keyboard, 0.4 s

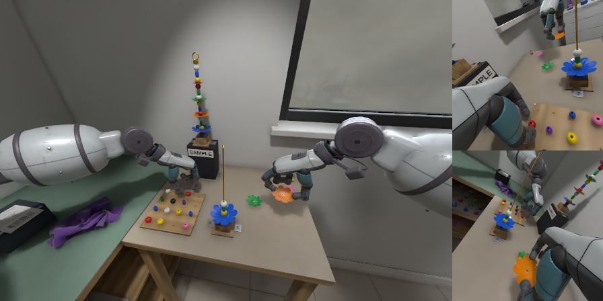R 186 365 355, 0 100 1, -87 -1 48, 30, tips 23 24 138, 24 93 139, 9 55 79. L -152 422 439, 7 99 -12, -86 0 -51, 13, tips 21 -35 153, 23 -82 155, 9 -55 93. Base. Head 10 30. Camera 1269, 0 50 87, 100 0 0

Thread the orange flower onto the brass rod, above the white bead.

R> a37 r83 s9 q12 x15 L> x1
